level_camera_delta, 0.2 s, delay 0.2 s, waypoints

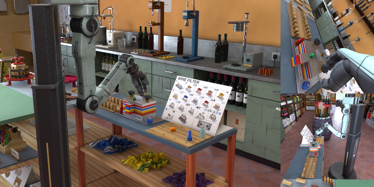R 9 571 2097, 34 94 -4, 23 -4 97, 43, tips 20 25 149, 31 87 150, 9 87 150, -13 49 80. Base. Camera 763, 0 27 96, 100 1 0

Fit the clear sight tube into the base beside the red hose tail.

R573522433501498497501t499500500i501501500m500499500r500500500 B500500500
